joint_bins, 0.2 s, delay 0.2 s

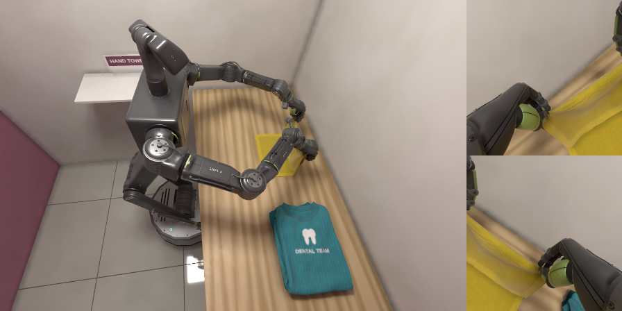R joints 78 16 -83 71 43 -60 59, 661 -22 171, 13 7 -99, 99 10 13, 0, tips 16 44 122, 22 59 126, 5 56 125, -13 50 122, -27 51 110. L joints 64 37 -61 82 43 -60 40, 658 203 172, 14 -6 -99, -99 5 -15, 0, tips 14 -47 121, 22 -58 126, 2 -55 125, -12 -50 121, -28 -52 109. Torso joints 460. Base. Camera 233 -625 1020, 7 56 -82, 100 -2 7

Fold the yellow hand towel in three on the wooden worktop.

128 126 128 123 130 133 121 0 128 128 128 128 128 128 128 128 128 128 128 128 128 128 128 127 129 128 130 124 126 133 0 128 128 128 128 128 128 128 128 128 128 128 128 128 128 128 128 128 128 128
